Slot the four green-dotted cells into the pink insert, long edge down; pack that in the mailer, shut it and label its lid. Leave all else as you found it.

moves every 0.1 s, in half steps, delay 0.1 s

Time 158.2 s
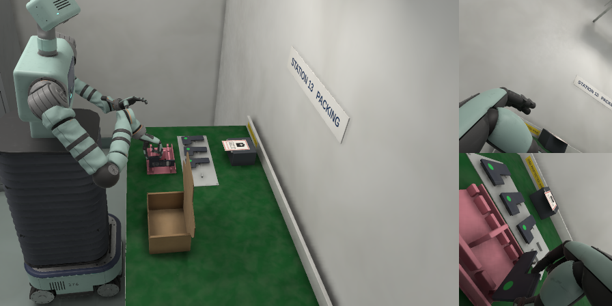C536 R451760585511596474598494521024t513513604i513562605m506537554e420730518 L416756676558496418427542446081t513510603i518411604m503411605e314732706

R498508502494500499500
R497508505487500498500
R497508505485500499500e503508524
R499508504487500498500
R498510502490500500500
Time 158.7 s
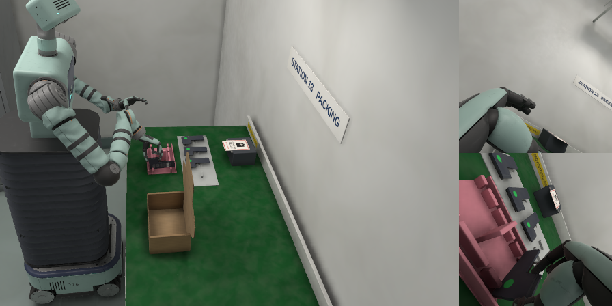C536 R451762586513593465598494521024t513513605i513562605m506537553e419732522 L416756676558496418427542446081t513510603i518411604m503411605e314732706

R498510502492500501500
R500510500494500501500
R500508500
R500504498
hold
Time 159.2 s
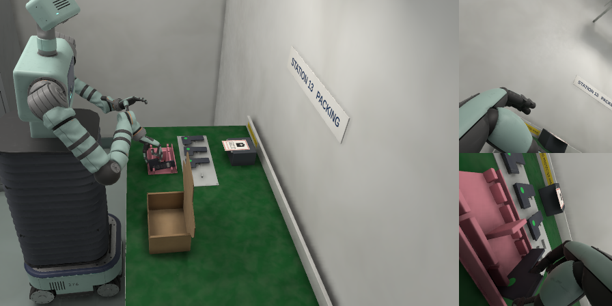C536 R451765587513591460598496521025t514512605i512561605m506537553e419734525 L416756676558496418427542446081t513510603i518411604m503411605e314732706

hold
R500500500t499510499
R500502500
R500506498
R500508498
R500510498498498502500
R500512498
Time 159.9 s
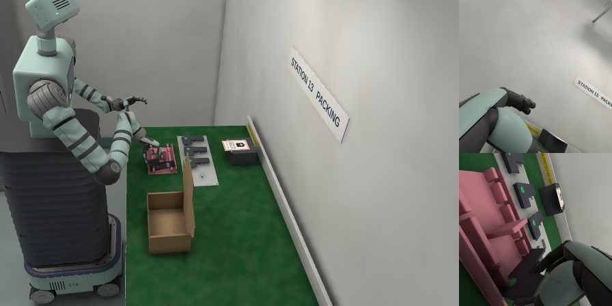C536 R451765587513591460598495521025t513512605i512561604m506537553e419734525 L416755676558496418427542446081t513510603i518411604m503411605e314732706

R500498498500500502500
hold
hold
hold
hold
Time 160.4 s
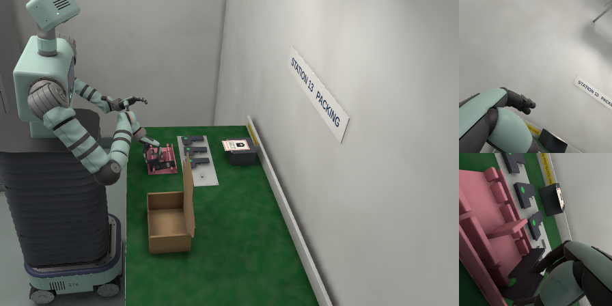C536 R451765587513590459598496522025t513512605i512561605m506537553e419734525 L416756676558496418427542446081t513510603i518411604m503411605e314732706

hold
R500492500
R500484500t500509499i501494500
R500476498t500508499i501495500m500500501
R498470498t501507499
